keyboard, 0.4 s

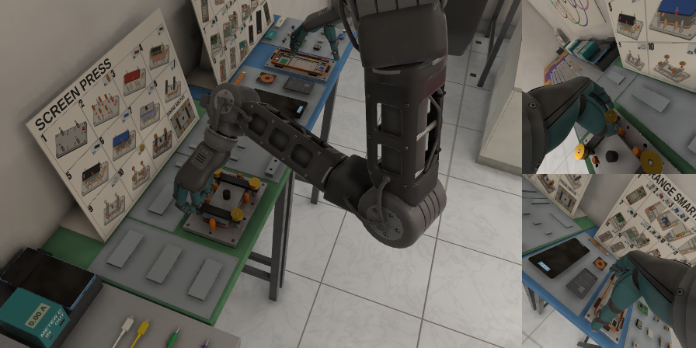R 160 710 1111, 0 100 0, -98 0 21, 96, tips 15 -12 123, 21 106 124, 4 106 125, -13 107 122. L -117 742 619, 1 100 1, 67 -1 74, 32, tips 15 -23 125, 24 -70 125, 7 -70 126, -10 -40 66. Base. Camera 801, 1 73 68, 100 -2 0

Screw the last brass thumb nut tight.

L> f1 q20 x12 thumb 0 -7 0 index 0 5 0 middle 0 7 0
